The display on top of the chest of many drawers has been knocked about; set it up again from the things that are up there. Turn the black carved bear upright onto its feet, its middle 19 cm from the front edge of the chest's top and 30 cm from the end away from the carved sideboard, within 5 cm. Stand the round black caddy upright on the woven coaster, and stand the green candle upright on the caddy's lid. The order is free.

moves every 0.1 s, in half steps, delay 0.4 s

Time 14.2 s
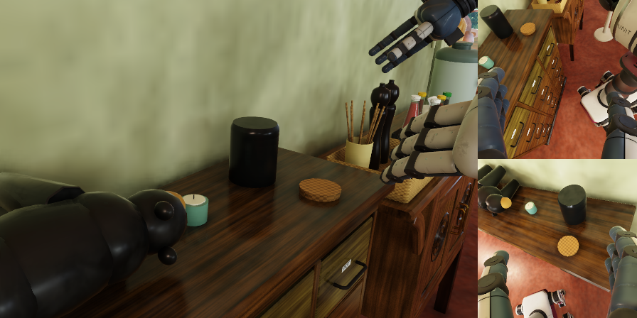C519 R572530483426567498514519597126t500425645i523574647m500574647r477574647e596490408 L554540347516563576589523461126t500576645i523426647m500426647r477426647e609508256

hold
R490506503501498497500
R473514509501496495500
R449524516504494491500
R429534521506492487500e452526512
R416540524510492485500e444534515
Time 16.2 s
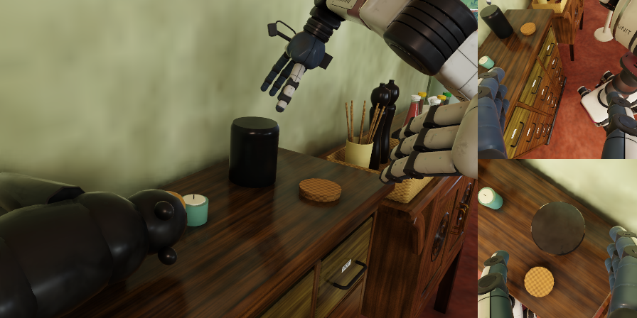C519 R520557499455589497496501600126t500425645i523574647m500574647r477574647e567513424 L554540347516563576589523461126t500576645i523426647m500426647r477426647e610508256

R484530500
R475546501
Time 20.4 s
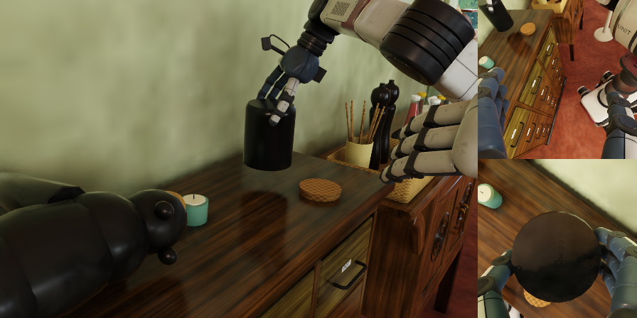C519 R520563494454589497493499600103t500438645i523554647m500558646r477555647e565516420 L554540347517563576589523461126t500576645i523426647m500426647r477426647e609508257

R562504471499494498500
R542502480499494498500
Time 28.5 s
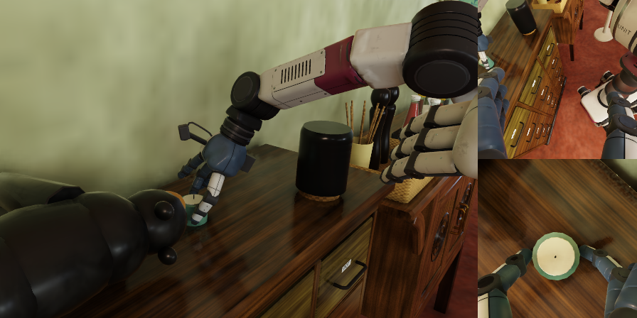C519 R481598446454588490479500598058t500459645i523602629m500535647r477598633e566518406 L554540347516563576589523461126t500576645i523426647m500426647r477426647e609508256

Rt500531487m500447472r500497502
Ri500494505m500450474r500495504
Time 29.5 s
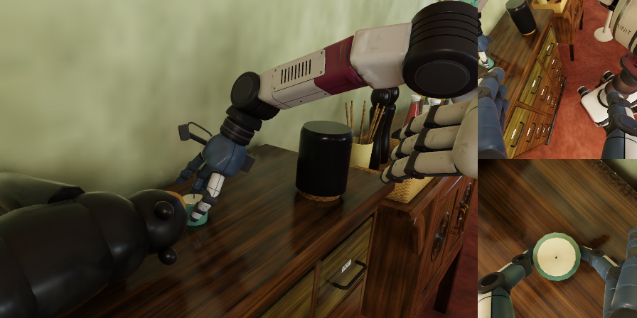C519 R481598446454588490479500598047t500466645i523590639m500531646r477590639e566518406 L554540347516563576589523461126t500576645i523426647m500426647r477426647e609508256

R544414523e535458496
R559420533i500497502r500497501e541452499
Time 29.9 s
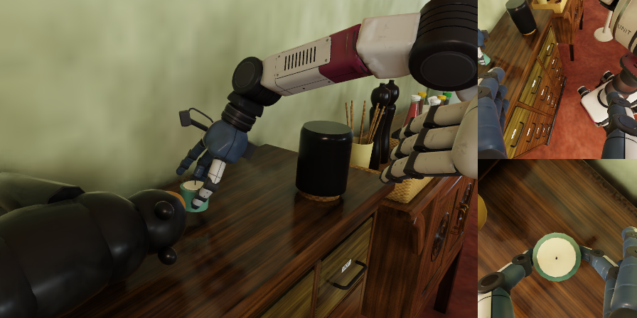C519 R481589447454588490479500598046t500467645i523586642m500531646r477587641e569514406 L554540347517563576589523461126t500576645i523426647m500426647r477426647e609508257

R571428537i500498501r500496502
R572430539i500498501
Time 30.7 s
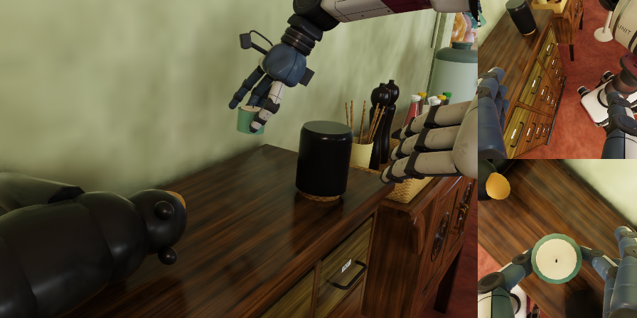C519 R508557461454588491481500598046t500467645i523578645m500530646r477580644e588495407 L554540346517563576589523461126t500576645i523426647m500426647r477426647e609508256

R589510549
R582512545499502498500e530482524
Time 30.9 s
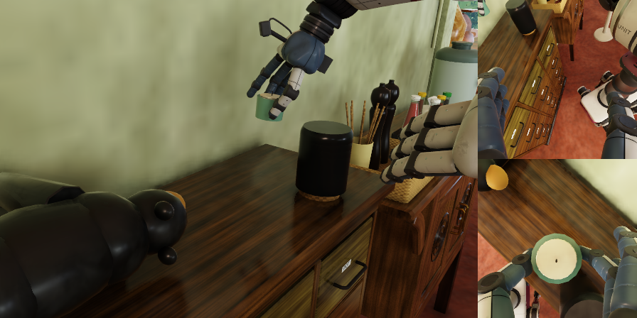C519 R517552466454588492482500598046t500467645i523578645m500530646r477580644e592492408 L554540347517563576589523461126t500576645i523426647m500426647r477426647e609508257

R562512535e508494514
R542508524e491504501
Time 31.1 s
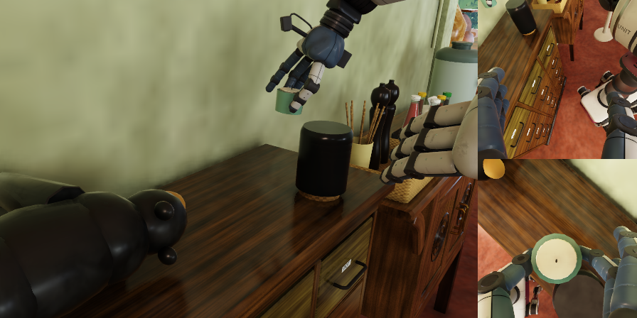C519 R527551471454588491482500598046t500467645i523578645m500530646r477580644e597489410 L554540346517563576589523461126t500576645i523426647m500426647r477426647e609508256

R520504511
hold
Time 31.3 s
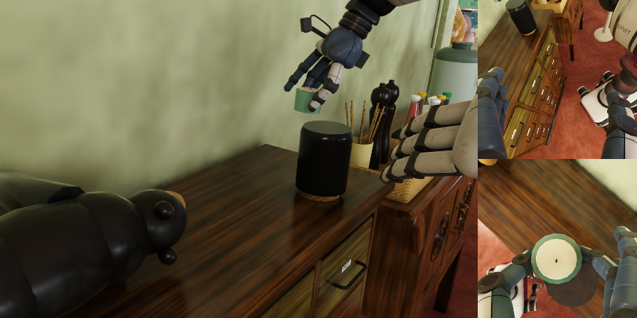C519 R536552477453588492483499599046t500467645i523578645m500530646r477580644e601487412 L554540347517563576589523461126t500576645i523426647m500426647r477426647e609508256

hold
hold
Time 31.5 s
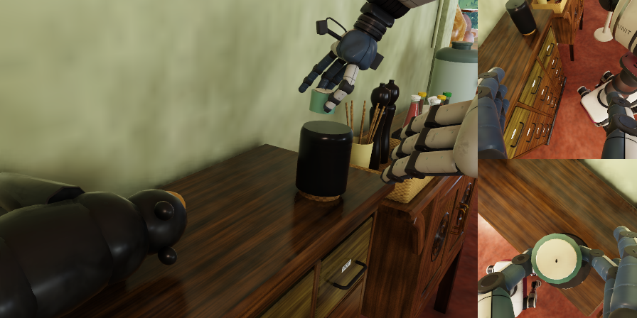C519 R544553481453588492483500599046t500467645i523578645m500530646r477580644e603486414 L554540347517563576589523461126t500576645i523426647m500426647r477426647e609508256

R500502500
R500504500
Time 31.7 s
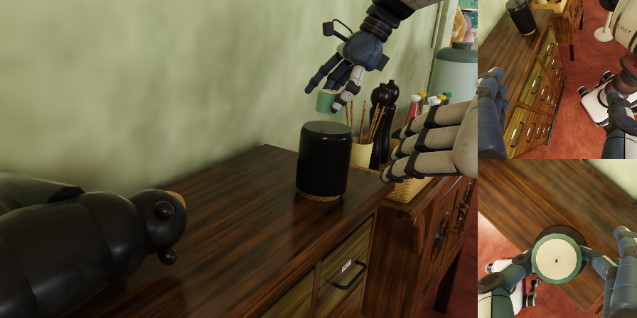C519 R546554482454588492483500599046t500467645i523578645m500530646r477580644e602486414 L554540347517563576589523461126t500576645i523426647m500426647r477426647e609508256

R500508500
R503510501
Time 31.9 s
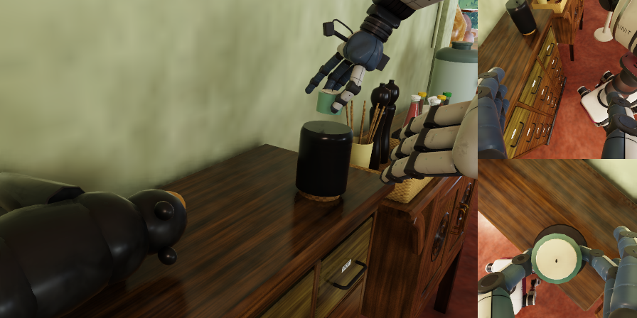C519 R546554482454588492483500599046t500467645i523578645m500530646r477580644e602486414 L554540347517563576589523461126t500576645i523426647m500426647r477426647e609508257

R503512501
R501510502
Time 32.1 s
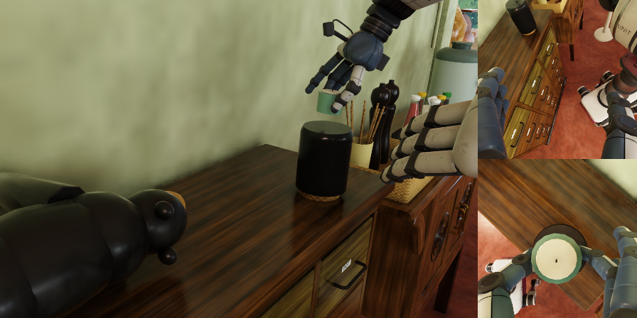C519 R546554482454588492483500599046t500467645i523578645m500530646r477580644e602486414 L554540347517563576589523461126t500576645i523426647m500426647r477426647e609508257

R503510501
R503512501
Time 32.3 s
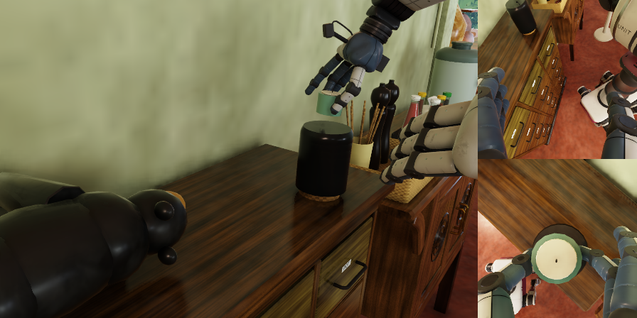C519 R546555482454588492483500599046t500467645i523578645m500530646r477580644e602486414 L554540347516563576589523461126t500576645i523426647m500426647r477426647e609508257

R502512499
R500510500
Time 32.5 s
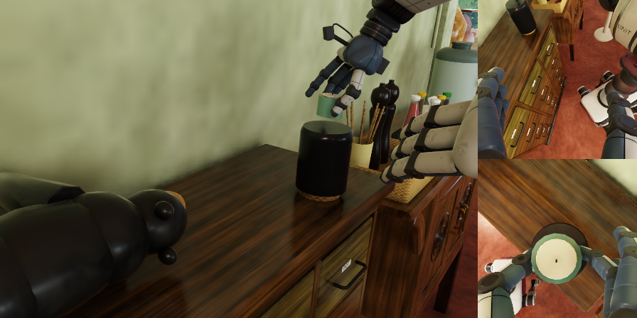C519 R546556482454588492483500599046t500467645i523578645m500530646r477580644e602486415 L554540347516563576589523461126t500576645i523426647m500426647r477426647e609508257

R500510500
R500510500
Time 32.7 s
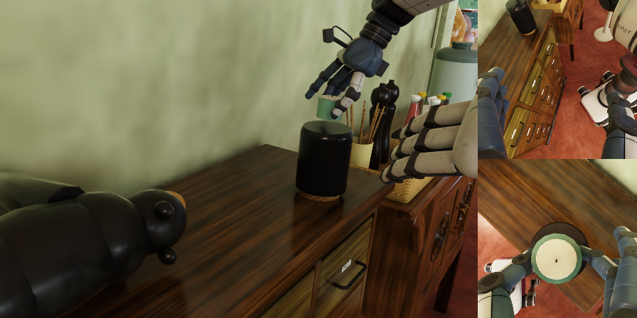C519 R547557482454588492483500599046t500467645i523578645m500530646r477580644e601486415 L554540347516563576589523461126t500576645i523426647m500426647r477426647e609508257

R502510499
R502512499
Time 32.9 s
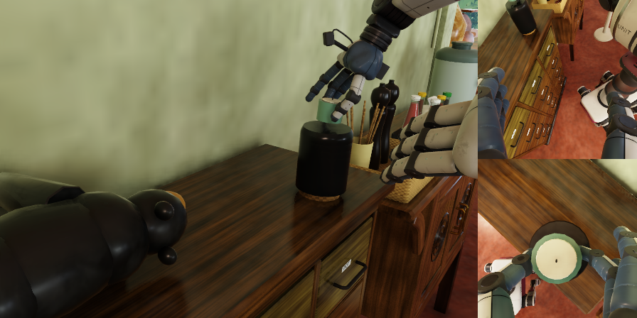C519 R547558482454588492483500599046t500467645i523578645m500530646r477580644e601486415 L554540347516563576589523461126t500576645i523426647m500426647r477426647e609508257

R500512500
R500508500
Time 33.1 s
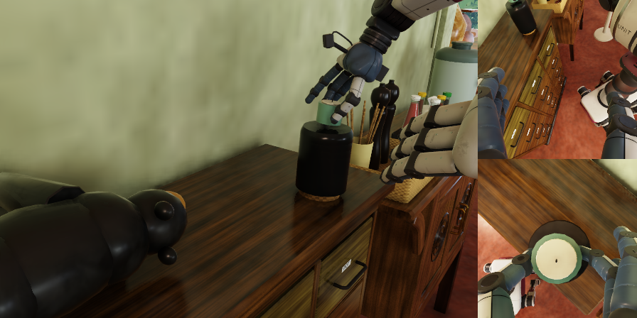C519 R547560482454588492483500599046t500467645i523578645m500530646r477580644e601486416 L554540347516563576589523461126t500576645i523426647m500426647r477426647e609508257

hold
R500500500
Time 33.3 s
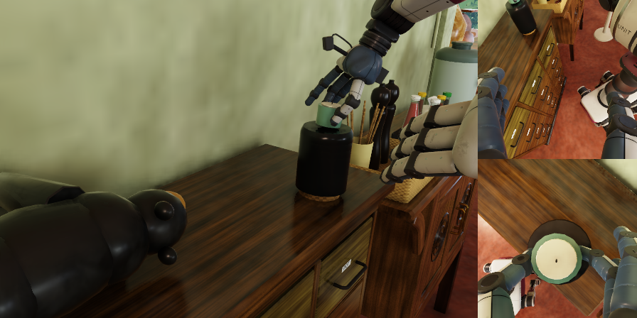C519 R547561482454588492483500599046t500467645i523578645m500530646r477580644e601486416 L554540347516563576589523461126t500576645i523426647m500426647r477426647e609508257

hold
hold
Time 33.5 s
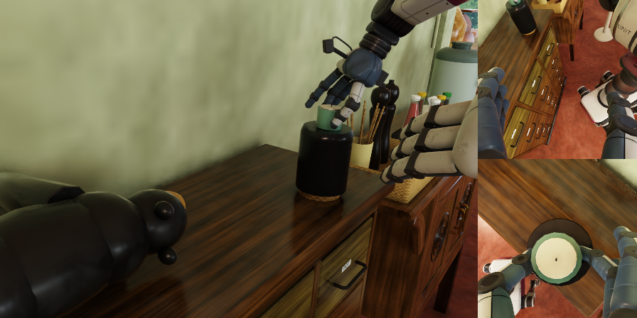C519 R547562482454588492483500599046t500467645i523578645m500530646r477580644e601486416 L554540346516563576589523461126t500576645i523426647m500426647r477426647e609508257

R500500500
hold
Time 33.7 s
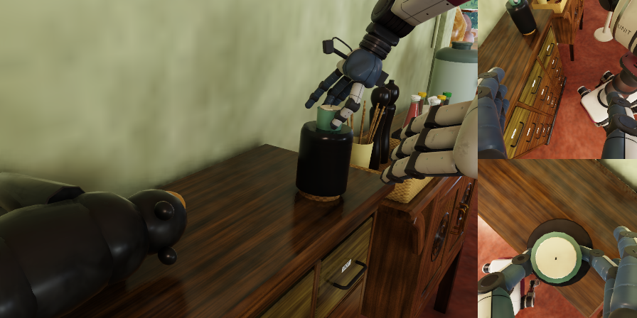C519 R547562482454588492483500599046t500467645i523578645m500530646r477580644e601486416 L554540346516563576589523461126t500576645i523426647m500426647r477426647e609508257

hold
Rt500528492i500501499m500453478r500499500
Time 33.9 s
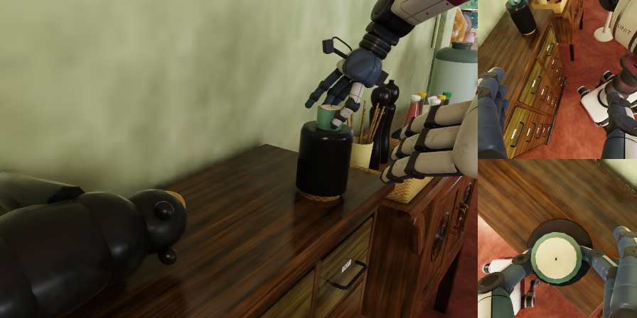C519 R547562482454588492483500599046t500467645i523578645m500530646r477580644e601486416 L554540347516563576589523461126t500576645i523426647m500426647r477426647e609508256

Rt500512499i500506497m500475495r500504497
Rt500478502i500514491m500518504r500513491
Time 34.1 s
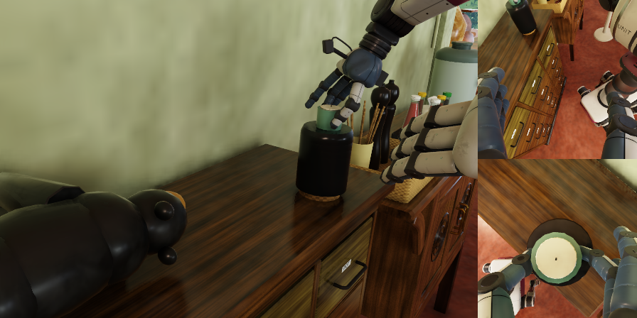C519 R547562482454589492483500599046t500467645i523578645m500530646r477580644e601486416 L554540346516563576589523461126t500576645i523426647m500426647r477426647e609508257

Rt500446491i500519488m500557493r500519488
R500502500t500436480i500515490m500569482r500518487
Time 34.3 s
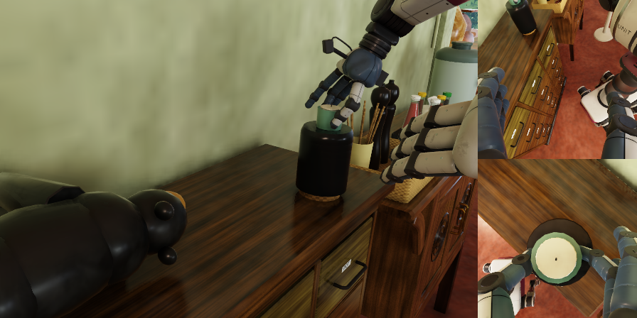C519 R547562482454589492483500599046t500466645i523578645m500530646r477580644e601486416 L554540347516563576589523461126t500576645i523426647m500426647r477426647e609508257

Rt500456483i500512490m500551480
Rt500474485i500507494
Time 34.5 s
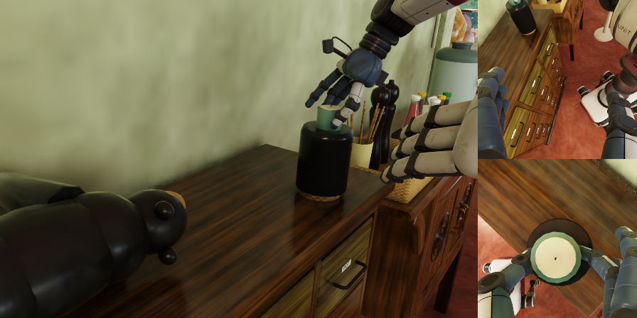C519 R547562482454589492483500599048t500465645i523581644m500530647r477581643e601486416 L554540347516563576589523461126t500576645i523426647m500426647r477426647e609508257

Rt500488491m500510493
Rt500493494r500501499
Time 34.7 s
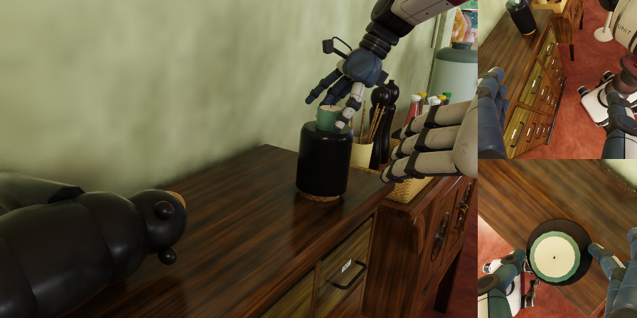C519 R547562482454588492483500599111t500436645i523593636m500564648r477594635e601486416 L554540347516563576589523461126t500576645i523426647m500426647r477426647e609508257

Rt500495495
Rm500501499
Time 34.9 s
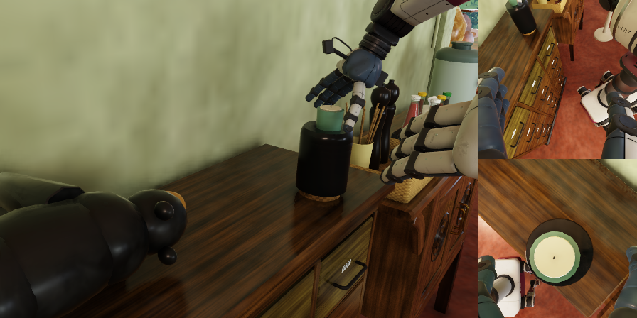C519 R547562482454588492483500599126t500408633i523599631m500596634r477601630e601486416 L554540347516563576589523461126t500576645i523426647m500426647r477426647e609508257

R500496500t500500499r500499500
R500478500i500498501m500499500
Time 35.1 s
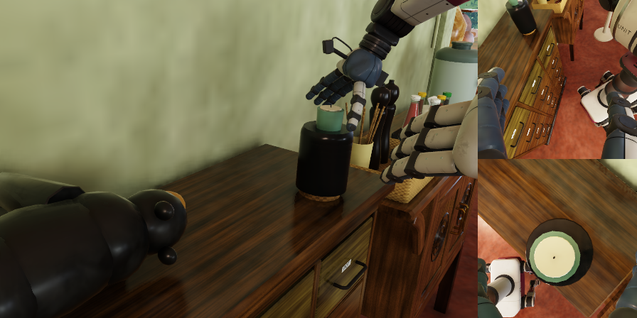C519 R547562482454588492483500599126t500401629i523602629m500601630r477601629e601486416 L554540347516563576589523461126t500576645i523426647m500426647r477426647e609508257

R499454498t500503503i500495503m500495503r500497502
R493432492499500503500t500505504i500497502m500497502r500498501
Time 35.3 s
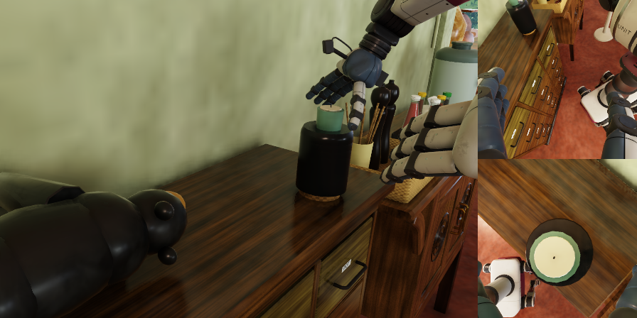C519 R547562482454588492483500599126t500399626i523602629m500602629r477601629e601486416 L554540347516563576589523461126t500576645i523426647m500426647r477426647e609508257

R480426482497500506500t500502503i500496502m500496502
R453450463494500513500t500503502i500497502m500497502r500497502e502502480
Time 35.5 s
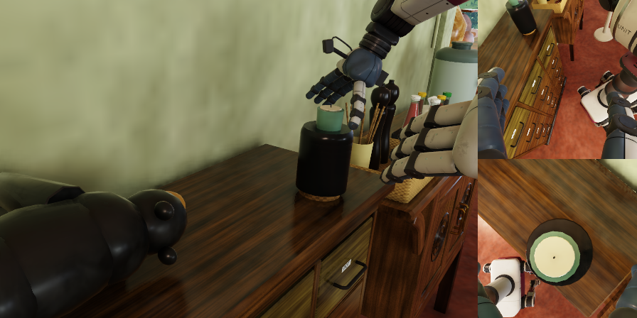C519 R547561482454588492483500599126t500399626i523602629m500602629r477599631e601486416 L554540347516563576589523461126t500576645i523426647m500426647r477426647e609508257

R427480448492498518500t500509506i500494504m500494504r500494504
R415498439491496519500t500502501i500499501m500499501r500499501
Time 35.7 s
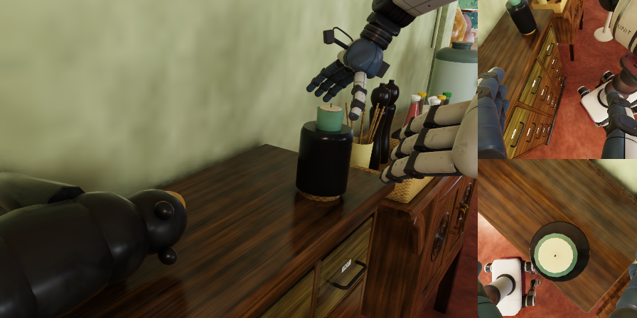C519 R547555482454588492483500599126t500400627i523599631m500599631r477598632e602486415 L554540347517563576589523461126t500576645i523426647m500426647r477426647e609508257

R416502436490496522500t500506504i500496502m500496502r500497502
R419506434488496523500t500499500i500499500m500499500r500501499e492506482
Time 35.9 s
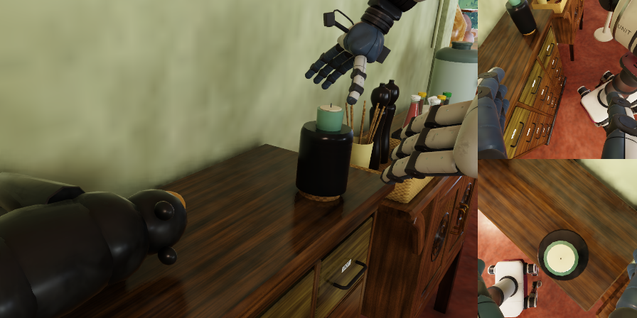C519 R544548480451587491483501599126t500402629i523597632m500597632r477596632e604485414 L554540346516563576589523461126t500576645i523426647m500426647r477426647e609508257

R423510432488498523500t500501502i500499501m500499501r500498501e489508481
R423518429490498522500t500511507i500494504m500494504r500493504e489508481
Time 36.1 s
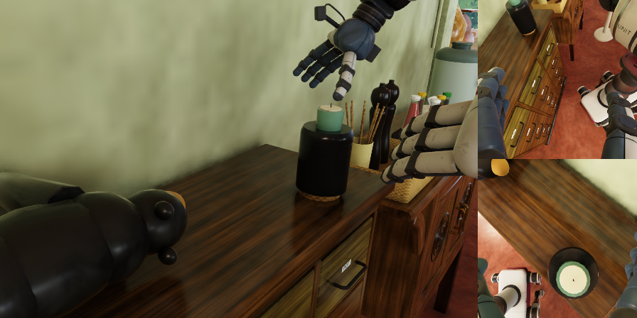C519 R533546472444582487482503598126t500406632i523594634m500594634r477593635e603486410 L554540346517563576589523461126t500576645i523426647m500426647r477426647e609508257

R429528426490498522500t500499500i500499501m500499501r500500499e490510483
R437538425490498522500t500507504i500495502m500495502r500495502e487510482
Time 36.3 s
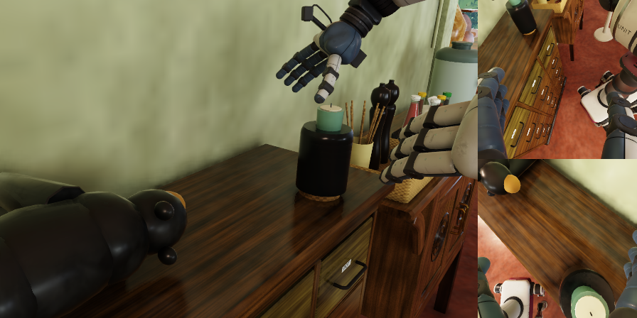C519 R526547466440578484481505598126t500407632i523593635m500593635r477593635e603486410 L554540347517563576589523461126t500576645i523426647m500426647r477426647e609508257

R445544423490496522500t500497498i500500499m500500499r500501499e485512483
R452552422492496521500t500498499i500501499r500501500e483514482
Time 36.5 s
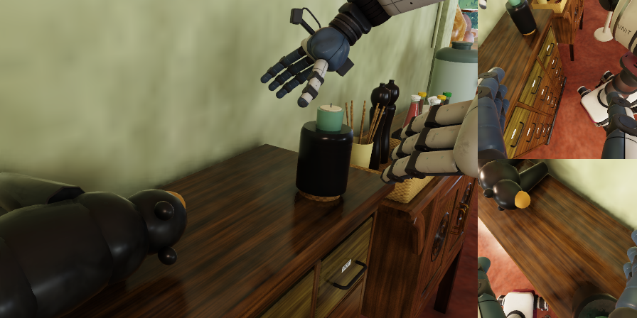C519 R518548459434572480479508598126t500407633i523593635m500593635r477592635e601487408 L554540347516563576589523461126t500576645i523426647m500426647r477426647e609508257

R454558422491498519500t500495497m500502499r500503498e476518479
R457562423491498519500t500502501i500498501m500498501r500499500e476514495
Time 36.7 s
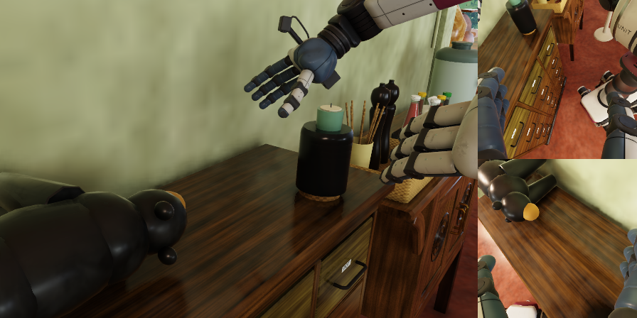C519 R510551451429566477478509597126t500410635i523590637m500590637r477590636e600488406 L554540346516563576589523461126t500576645i523426647m500426647r477426647e609508257

R460562424491498519500t500502502i500499502m500499502r500498502e476510510
R464558426492498518500t500507504i500497502m500498501r500497502e473510518
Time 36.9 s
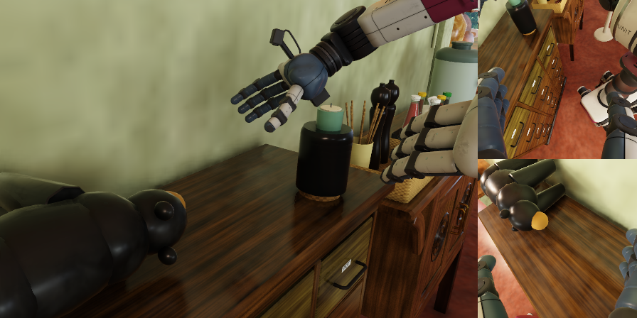C519 R505555442424560474475511596126t500411635i523588637m500588637r477589636e598490404 L554540347516563576589523461126t500576645i523426647m500426647r477426647e609508257

R468552433493498516500t500517509i500492504m500492504r500491505e467518508
R475542450494500513500t500502502i500497502m500497502r500499501e472518507
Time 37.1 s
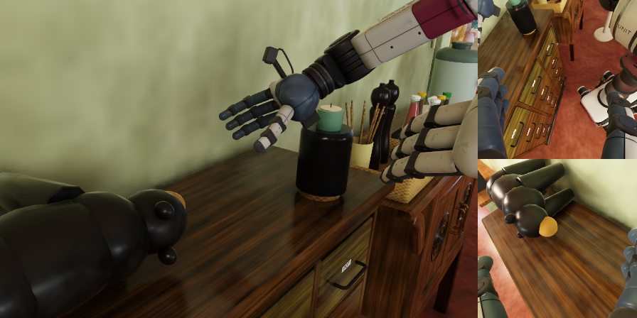C519 R500561434421554471474512596126t500408634i523590636m500590636r477590635e596492401 L554540346516563576589523461126t500576645i523426647m500426647r477426647e609508257

R482528466496500509500t500507504i500495503m500495503r500497502e480510514
R494514485t500492495i500504498m500504498r500504498e490502515
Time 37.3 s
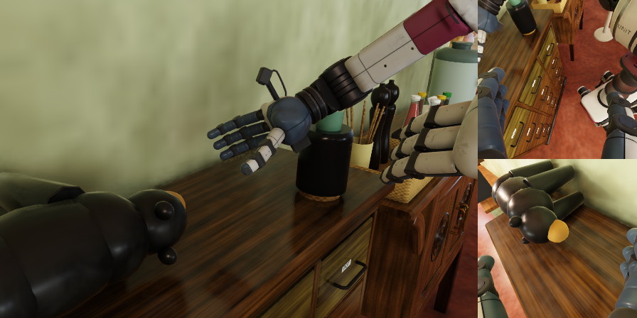C519 R495567426418547469472514595126t500410635i523589637m500589637r477589637e593493402 L554540347516563576589523461126t500576645i523426647m500426647r477426647e609508257

Rt500493496e497500506
hold
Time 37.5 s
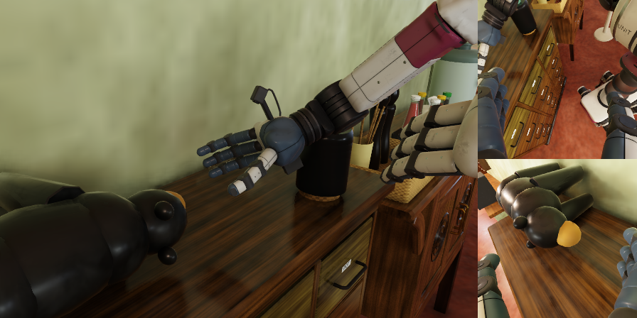C519 R492572419415542467471514595126t500418640i523584639m500584639r477585639e590495403 L554540347516563576589523461126t500576645i523426647m500426647r477426647e609508256

R499500498
R496502498
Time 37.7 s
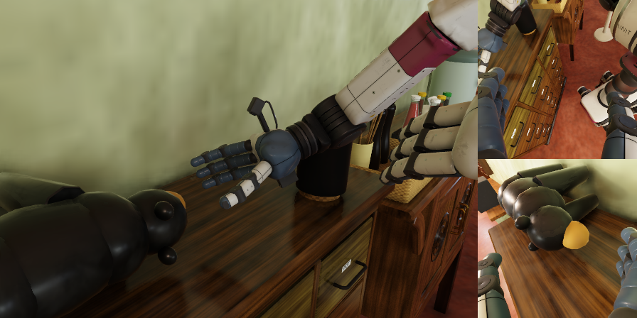C519 R490575416414539467470515594126t500418640i523583640m500583640r477585639e588496404 L554540346516563576589523461126t500576645i523426647m500426647r477426647e609508257

R483508494
R467516487
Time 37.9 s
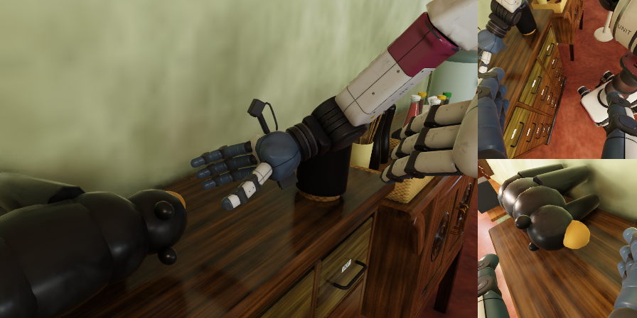C519 R490575416414539467470515594126t500413637i523586639m500587638r477587638e588496405 L554540347516563576589523461126t500576645i523426647m500426647r477426647e609508256

R447526478500498500500
R434530471t500501501m500501500
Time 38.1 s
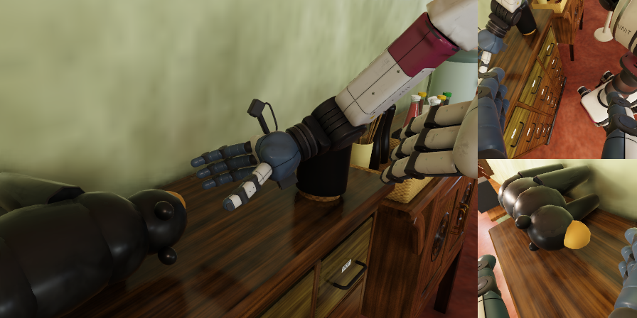C519 R490575416414539467470515594126t500411637i523587638m500587638r477588637e588496405 L554540346516563576589523461126t500576645i523426647m500426647r477426647e609508256

R435530473t500505503i500498501m500499501r500499501
R446526479498500501500t500504503i500497503m500497503r500497503
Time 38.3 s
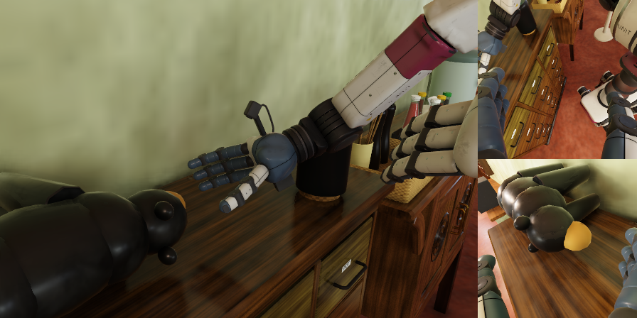C519 R488576415414539467470515594126t500411636i523587638m500588638r477588637e587497405 L554540347516563576589523461126t500576645i523426647m500426647r477426647e609508256

R459518482t500503502i500497503m500496503r500496503
R471512487t500509505i500496502m500495503r500496502
